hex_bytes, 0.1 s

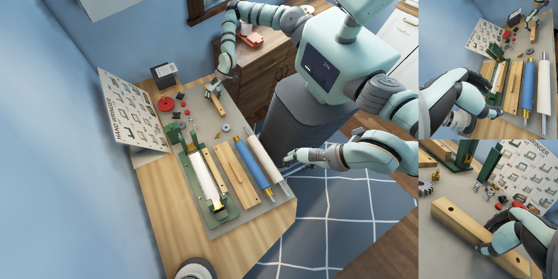R -20 831 667, 8 98 -19, -91 0 -42, 28, tips 13 19 104, 17 60 105, 3 60 105. L 228 559 196, 0 100 0, 96 0 -28, 41, tips 13 -12 105, 18 -66 106, 3 -65 105. Base. Camera 875, -5 89 45, 100 6 0

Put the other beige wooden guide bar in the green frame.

800800800800800800BCC80180D8008007E78008007E98008008008008008008007DD800800800800800800800800800800800800
